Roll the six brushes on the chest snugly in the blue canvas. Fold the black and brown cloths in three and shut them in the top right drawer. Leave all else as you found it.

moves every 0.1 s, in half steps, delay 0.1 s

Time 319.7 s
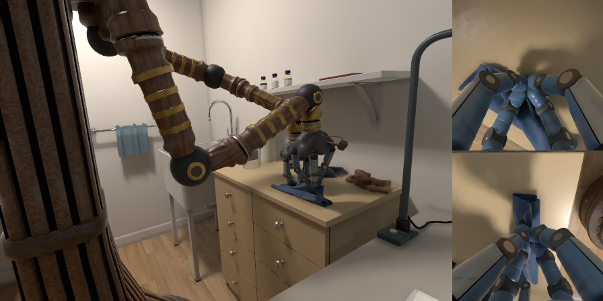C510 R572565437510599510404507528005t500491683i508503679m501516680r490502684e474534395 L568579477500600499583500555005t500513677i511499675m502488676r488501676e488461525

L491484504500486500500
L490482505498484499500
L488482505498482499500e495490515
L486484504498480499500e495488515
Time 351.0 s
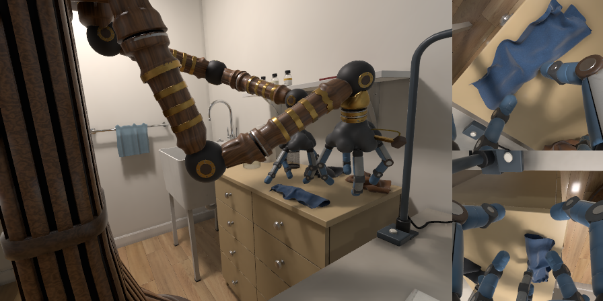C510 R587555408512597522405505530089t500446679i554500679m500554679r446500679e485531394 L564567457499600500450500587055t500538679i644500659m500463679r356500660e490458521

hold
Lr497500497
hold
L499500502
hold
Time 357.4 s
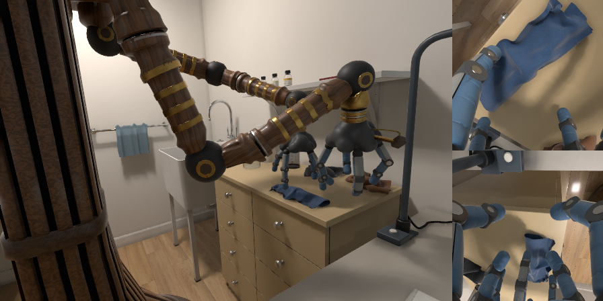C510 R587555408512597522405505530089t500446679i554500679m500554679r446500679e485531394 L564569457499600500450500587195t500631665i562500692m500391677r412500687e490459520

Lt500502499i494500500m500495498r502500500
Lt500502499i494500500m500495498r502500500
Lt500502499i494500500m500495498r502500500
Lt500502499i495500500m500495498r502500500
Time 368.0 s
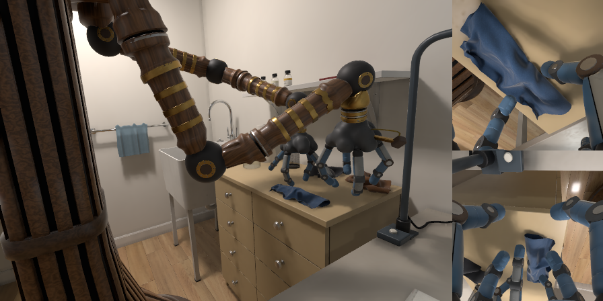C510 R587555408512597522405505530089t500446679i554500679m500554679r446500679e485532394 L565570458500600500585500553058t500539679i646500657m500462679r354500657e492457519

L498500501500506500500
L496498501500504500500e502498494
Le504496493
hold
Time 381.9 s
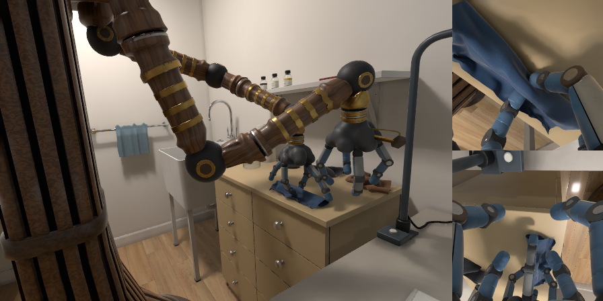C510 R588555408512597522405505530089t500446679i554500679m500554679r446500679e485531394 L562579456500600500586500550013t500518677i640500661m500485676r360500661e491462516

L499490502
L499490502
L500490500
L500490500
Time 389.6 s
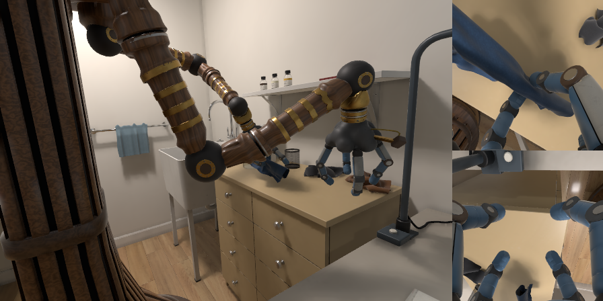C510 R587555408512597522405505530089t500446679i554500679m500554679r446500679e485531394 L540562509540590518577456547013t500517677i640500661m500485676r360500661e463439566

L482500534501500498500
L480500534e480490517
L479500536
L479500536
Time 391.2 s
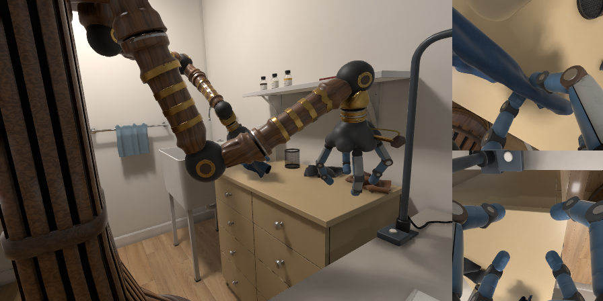C510 R587555408512597522405505530089t500446679i554500679m500554679r446500679e485532394 L527563534542588519576454546012t500517677i640500661m500485676r360500661e443434580

L493498510
L493498508
hold
hold
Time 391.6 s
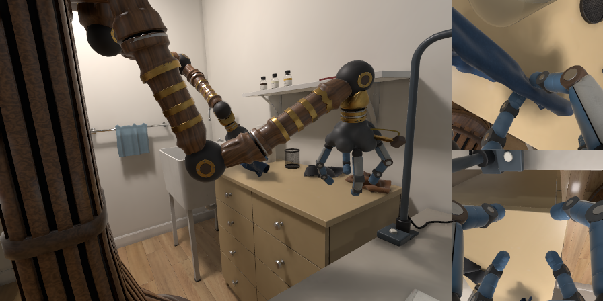C510 R587555408512597522405505530089t500446679i554500679m500554679r446500679e485532394 L526563536542588519576454546012t500517677i640500661m500485676r360500661e441434581

hold
hold
hold
L499500498
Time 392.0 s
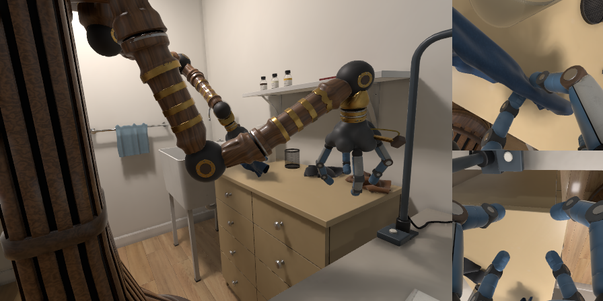C510 R587555408512597522405505530089t500446679i554500679m500554679r446500679e485532394 L526563536542588519576454546012t500517677i640500661m500485676r360500661e441434581

hold
L501498498
hold
hold
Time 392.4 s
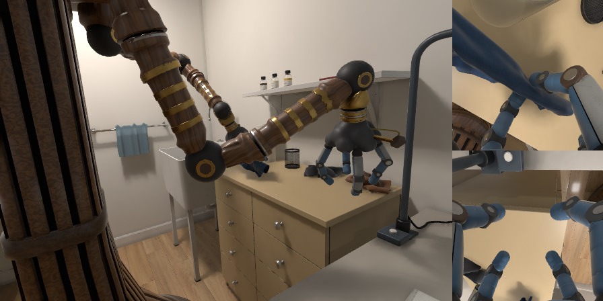C510 R587555408512597522405505530089t500446679i554500679m500554679r446500679e485532394 L526564536542588519576454546012t500517677i640500661m500485676r360500661e442434581

hold
hold
hold
hold
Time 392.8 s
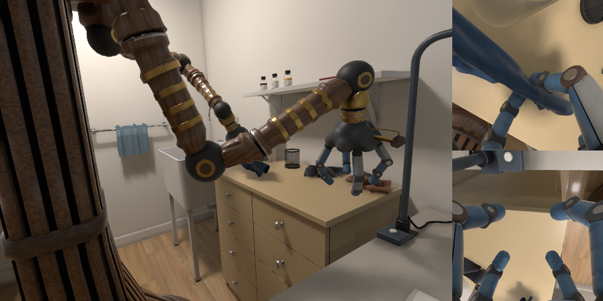C510 R587555408512597522405505530089t500446679i554500679m500554679r446500679e485532394 L526564536542588519576454546012t500517677i640500661m500485676r360500661e442434581

hold
hold
hold
hold
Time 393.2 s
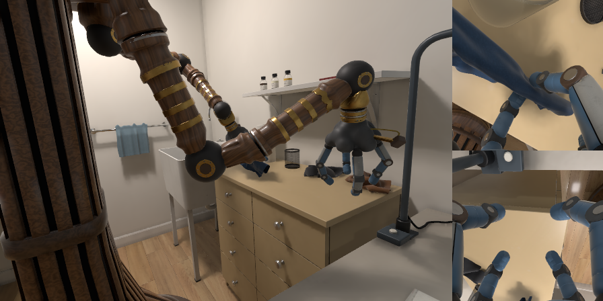C510 R587555408512597522405505530089t500446679i554500679m500554679r446500679e485532394 L526564536542588519576454546012t500517677i640500661m500485676r360500661e442434581

hold
L499498498501500498500
L498498499501500496500
L498498499502500494500
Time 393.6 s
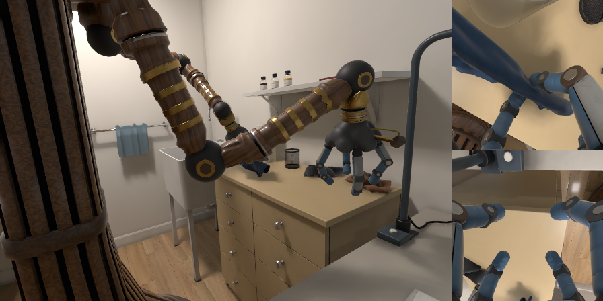C510 R587555408512597522405505530089t500446679i554500679m500554679r446500679e485532394 L526564536544588520575453546012t500517677i640500661m500485676r360500661e441435581

L498500499500500494500
L498500499500498494500
L498500499500498492500
L498500499501500490500
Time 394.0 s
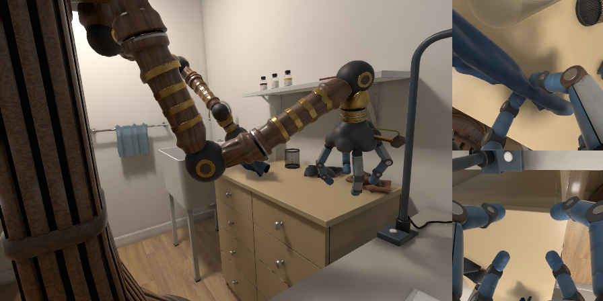C510 R587555408512597522405505530089t500446679i554500679m500554679r446500679e485532394 L526564536548586520572449547012t500517677i640500661m500485676r360500661e438438582

L499500502501500488500
L498502501501498488500
L498504499501498490500
L499502498503498490500
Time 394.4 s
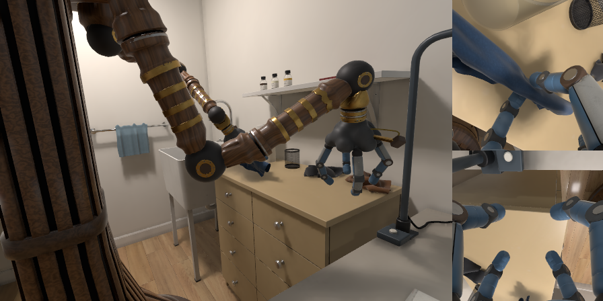C510 R587555408512597522405505530089t500446679i554500679m500554679r446500679e485532394 L527564537555581521567442547012t500517677i640500661m500485676r360500661e433444584

L499502498503500488500
L498504499501500488500
L496506499501498488500
L496504499501498488500
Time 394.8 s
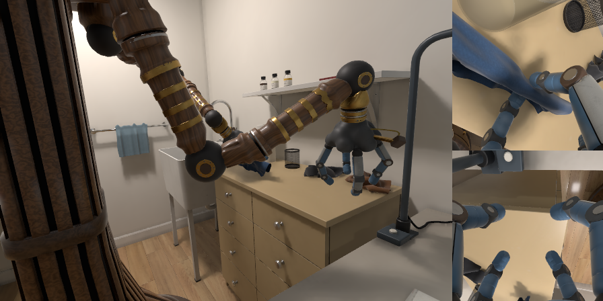C510 R587555408512597522405505530089t500446679i554500679m500554679r446500679e485532394 L527565537560576523562437546012t500517677i640500661m500485676r360500661e429450584

L497504497501500488500
L498506499501500490500
L496508499501498490500
L491510495502498492500
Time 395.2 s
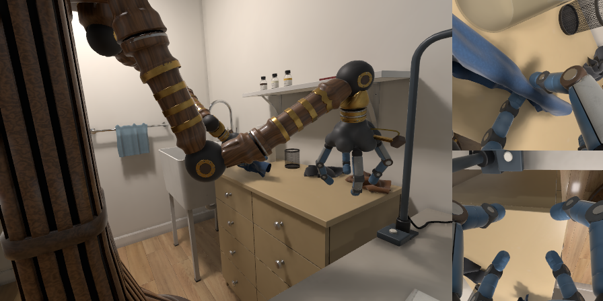C510 R587555408512597522405505530089t500446679i554500679m500554679r446500679e485532394 L527567537566571524557432546012t500517677i640500661m500485676r360500661e424457584

L486514490502500494500
L481516488502500494500
L479516487
L481514486502500499500
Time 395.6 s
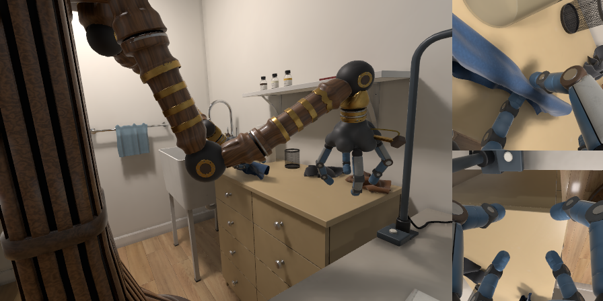C510 R587555408512597522405505530089t500446679i554500679m500554679r446500679e485532394 L523571534568569525554430546012t500517677i640500661m500485676r360500661e420463583

L483510489
L484508489502500501500
L486506492
L489504495502500501500
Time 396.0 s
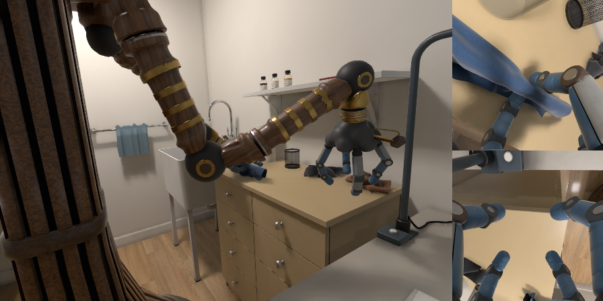C510 R587555408512597522405505530089t500446679i554500679m500554679r446500679e485532394 L520573533568569526555429545012t500517677i640500661m500485676r360500661e420465582

L493502496
hold
hold
L498498499
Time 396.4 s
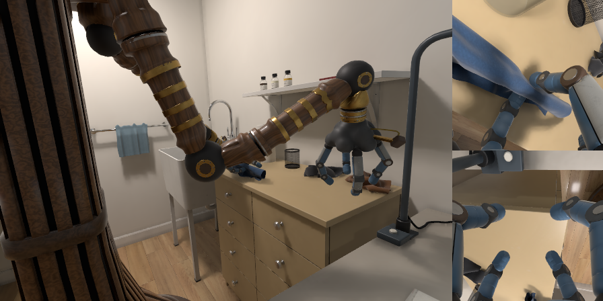C510 R587555408512597522405505530089t500446679i554500679m500554679r446500679e485532394 L519573532568569526555429544012t500517677i640500661m500485676r360500661e420466582

hold
hold
hold
hold
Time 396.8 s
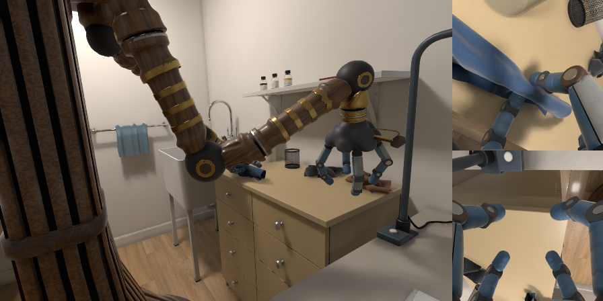C510 R587555408512597522405505530089t500446679i554500679m500554679r446500679e485532394 L519573532568569526555429544012t500517677i640500661m500485676r360500661e420466582

L499494498499500502500
L501490496498500506500
L502488494498500508500
L502488492495502509500
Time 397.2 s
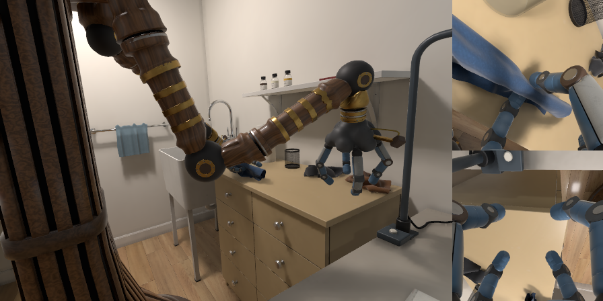C510 R587555408512597522405505530089t500446679i554500679m500554679r446500679e485532394 L519572532565572525558432545012t500517677i640500661m500485676r360500661e422463583

L502486492495502511500
L504484493495502511500
L505484489495502511500
L505482489494502513500
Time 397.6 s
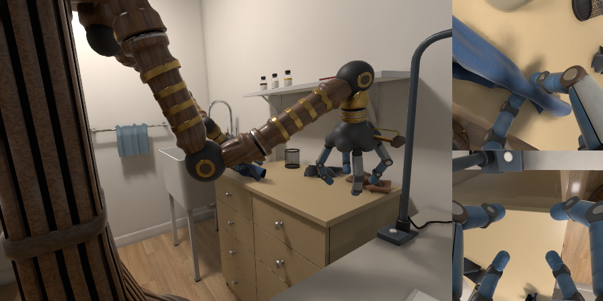C510 R587555408512597522405505530089t500446679i554500679m500554679r446500679e485532394 L520569530559578521564439547012t500517677i640500661m500485676r360500661e426456583

L505484489494502515500
L508484488494502515500
L508486486491500516500
L507486483489498516500
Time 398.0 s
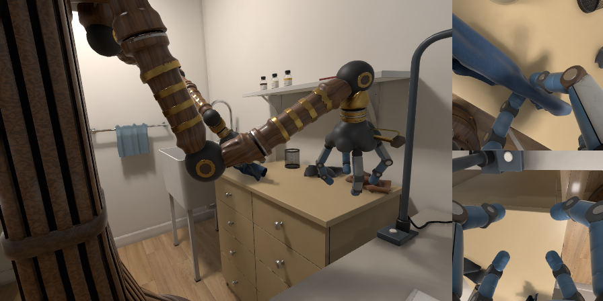C510 R587555408512597522405505530089t500446679i554500679m500554679r446500679e485532394 L522567527551584516570448549012t500517677i640500661m500485676r360500661e433447583

L510486480490494514500
L512488474490490514500
L513490470489488516500
L514490467489486516500
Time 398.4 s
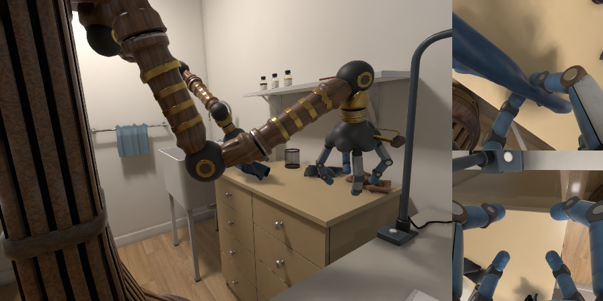C510 R587555408512597522405505530089t500446679i554500679m500554679r446500679e485532394 L525564521539591512571462560012t500517677i640500661m500485676r360500661e441442580

L515490463487484517500
L515490463487484517500
L514492467487484517500e543488475
L511494470487484517500
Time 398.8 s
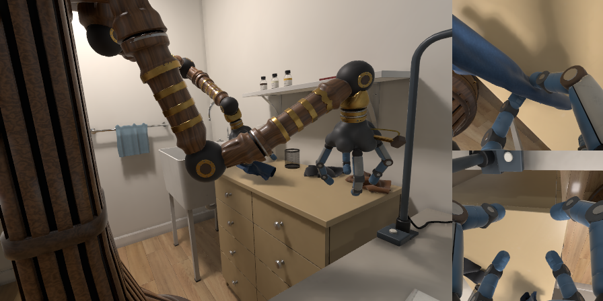C510 R587555408512597522405505530089t500446679i554500679m500554679r446500679e485531394 L527563514528596507567475570012t500517677i640500661m500485676r360500661e450440576

L510494474488480513500
L506496479491476508500
L503498482495474503500
L502498486496472501500
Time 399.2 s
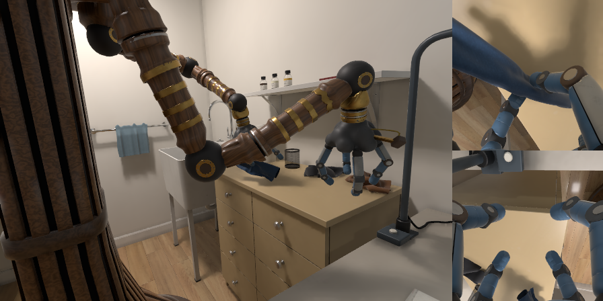C510 R587555408512597522405505530089t500446679i554500679m500554679r446500679e485531394 L529563509520598505553485584012t500517677i640500661m500485676r360500661e453442573

L503498484496470501500
L502498486498470501500
L502500486498472501500
L504498487496472501500
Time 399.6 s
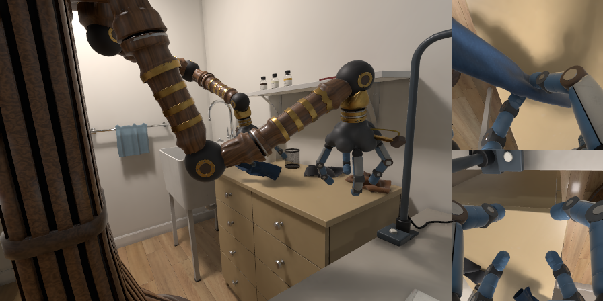C510 R587555408512597522405505530089t500446679i554500679m500554679r446500679e485531394 L530563507518598506535488593012t500517677i640500661m500486676r360500661e454447571

L501498488496472501500e507516492
L499500489496472501500e507518490
L501498490498472499500e505520491
L501498490498472499500e505518491
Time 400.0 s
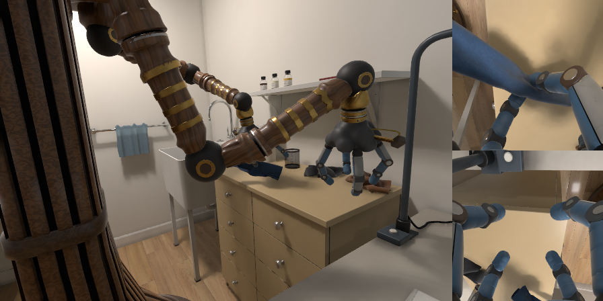C510 R587555408512597522405505530089t500446679i554500679m500554679r446500679e485531394 L531563504516598507511491599012t500517677i640500661m500486676r360500661e455451570

L498498491496470501500e504514493
L500498494496470501500e502516494
L499498498496472501500
L497498497498472501500
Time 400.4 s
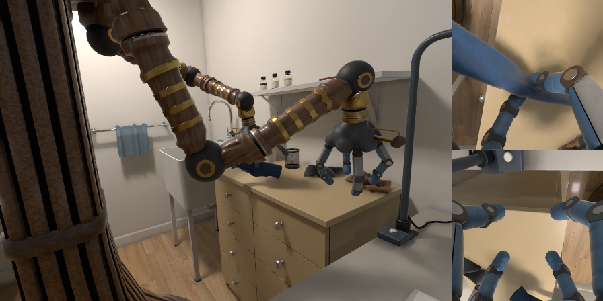C510 R587555408512597522405505530089t500446679i554500679m500554679r446500679e485532394 L531563503514599507491494599012t500517677i640500661m500486676r360500661e455454569

L497498497498472501500
L497498497498472499500
L496498499500470500500
L494500498500470500500
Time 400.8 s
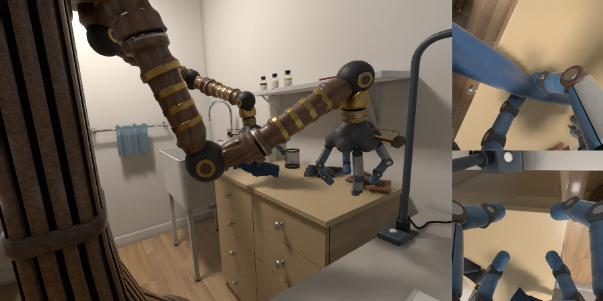C510 R587555408512597522405505530089t500446679i554500679m500554679r446500679e485532394 L530563502511599509466495594012t500517677i640500661m500486676r360500661e455458568

L494500498501472498500
L496498499501472498500e502510494
L496498499500472500500
L496498499500470500500
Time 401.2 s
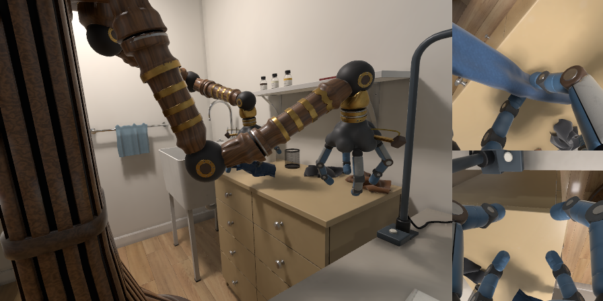C510 R587555408512597522405505530089t500446679i554500679m500554679r446500679e485531394 L530563502510599511449495586012t500517677i640500661m500486676r360500661e455461567

L494498500500470500500
L496498501500472500500
L496498501500472500500
L494500500500470500500
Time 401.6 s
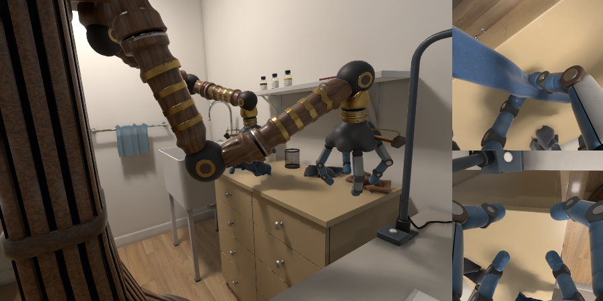C510 R587555408512597522405505530089t500446679i554500679m500554679r446500679e485531394 L529563503507599512431496572012t500517677i640500661m500486676r360500661e454465565

L493498502501470498500e502510494
L495498503501472498500
L494498500500472500500
L494500500500472500500
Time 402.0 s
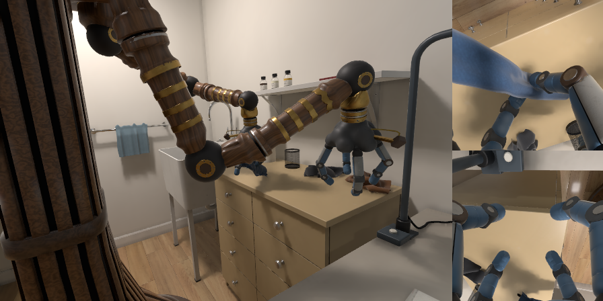C510 R587555408512597522405505530089t500446679i554500679m500554679r446500679e485531394 L528563503504599514416496555012t500517677i640500661m500486676r360500661e453467565

L493500502500472500500
L493498502500470500500
L493498502500470500500
L491498502500472500500e497510497
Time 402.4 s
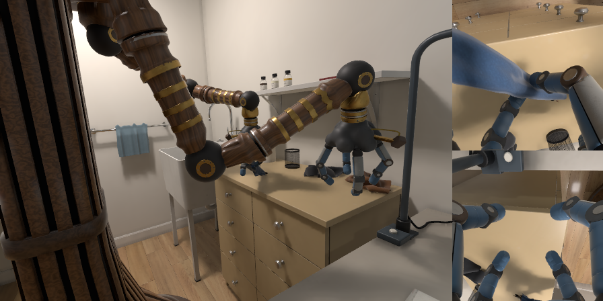C510 R587555408512597522405505530089t500446679i554500679m500554679r446500679e485531394 L527563504501599514405496532011t500517677i640500661m500486676r360500661e452471564

L491498502500472500500e497510497
L491498502500470500500e495514496
L491498504500470500500e492514498
L490498505500474500500
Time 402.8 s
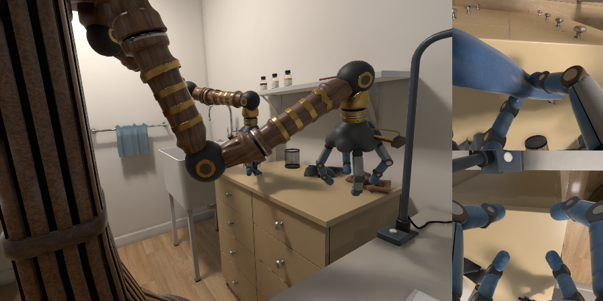C510 R587555408512597522405505530089t500446679i554500679m500554679r446500679e485532394 L525563504498599514401496512011t500517677i640500661m500486676r360500661e450474563

L493500504502484501500
hold
L498498499
hold
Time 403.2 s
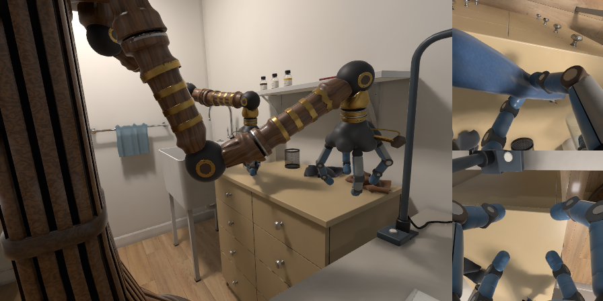C510 R587555408512597522405505530089t500446679i554500679m500554679r446500679e485531394 L524563505497599514400496505011t500517677i640500661m500486676r360500661e450475563

hold
L493498502499494498500
L488498507499482498500
L482500511500476500500
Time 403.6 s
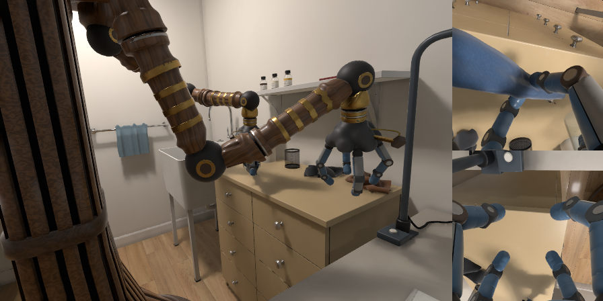C510 R587555408512597522405505530089t500446679i554500679m500554679r446500679e485531394 L523563505497599514400497499011t500517677i640500661m500486676r360500661e448476564

L479500515500476500500
L479500515500476500500
L481500515500478500500
L481500515502480501500e486504506
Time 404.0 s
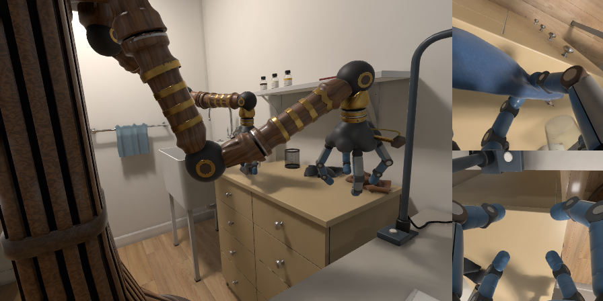C510 R587555408512597522405505530089t500446679i554500679m500554679r446500679e485531394 L519563509494599512402497481011t500517677i640500661m500486676r360500661e443479565

L481498515502480501500e485502508
L481498515499480502500
L481500513499482502500
L481500513500484500500
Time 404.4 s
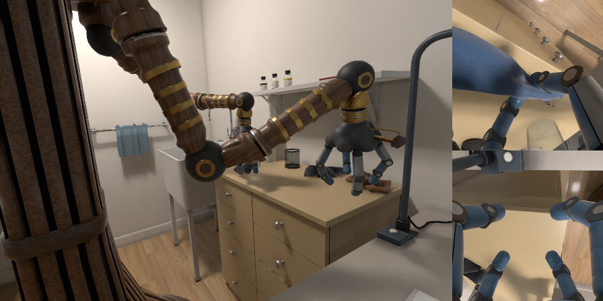C510 R587555408512597522405505530089t500446679i554500679m500554679r446500679e485531394 L516563512492599512406496467011t500517677i640500661m500486675r360500661e439481566

L482500511500486500500
L484500512500488500500
L486500511500488500500
L487498509500488500500
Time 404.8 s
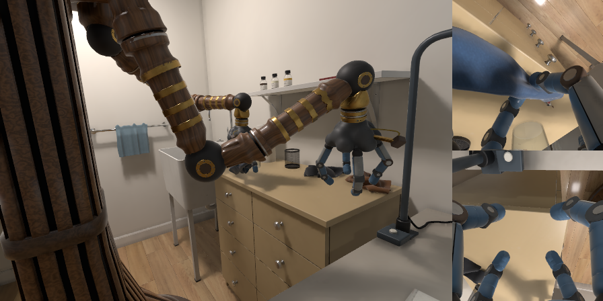C510 R587555408512597522405505530089t500446679i554500679m500554679r446500679e485531394 L512563515491599510410496456011t500517677i640500661m500486675r360500661e434483568

L487498509502490501500
L489498509502492501500
L490500505500492500500
L493500502500494500500
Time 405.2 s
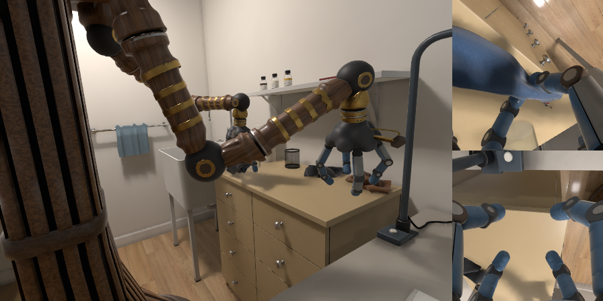C510 R587555408512597522405505530089t500446679i554500679m500554679r446500679e485531394 L510563516490599510413496451011t500517677i640500661m500486675r360500661e432484568

L496498501
hold
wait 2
L500500500
L501502502
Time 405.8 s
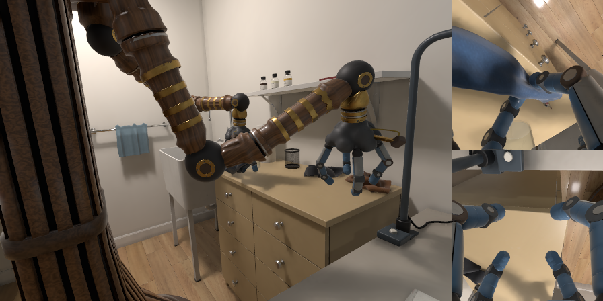C510 R587555408512597522405505530089t500446679i554500679m500554679r446500679e485531394 L510563517490599510413496450011t500517677i640500661m500486675r360500661e432484568

L501504504
L501504504499500498500
L503506505e499496502
L504506507
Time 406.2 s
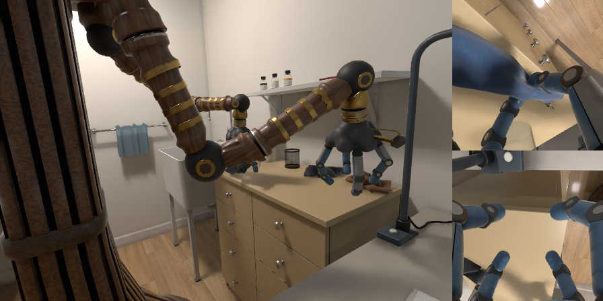C510 R587555408512597522405505530089t500446679i554500679m500554679r446500679e485531394 L511565518491599510413497450010t500516676i640500661m500486675r360500661e431484568

L505508510499500498500
L506508508
L504510507
L504510509499500498500
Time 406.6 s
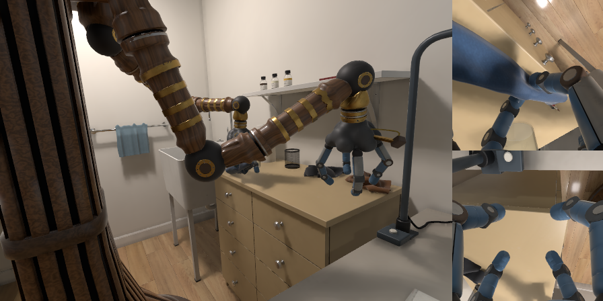C510 R587555408512597522405505530089t500446679i554500679m500554679r446500679e485531394 L512567520492599509413497450010t500516676i640500661m500487675r360500661e431484568

L505510510
L505510510499500498500
L506510508
L505510510499500498500
